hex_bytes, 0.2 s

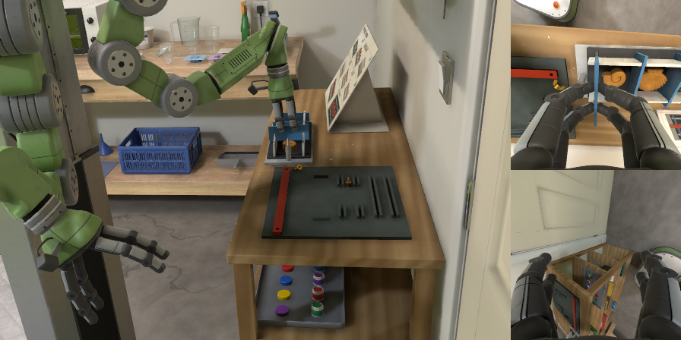R -237 511 700, 60 80 -2, -80 60 -1, 126, tips 18 -74 147, 18 74 147, -18 74 147, -18 -74 147. L 58 539 1441, 12 99 -1, 10 0 100, 0, tips 18 7 146, 18 -8 146, -18 -7 146, -18 8 145. Base. Camera 640, -3 42 91, 100 6 0

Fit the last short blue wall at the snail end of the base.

8008008008008008000008008008008008008008008008008008008008107FF82A804802812FFF800800800800800800800800800800800800800800800
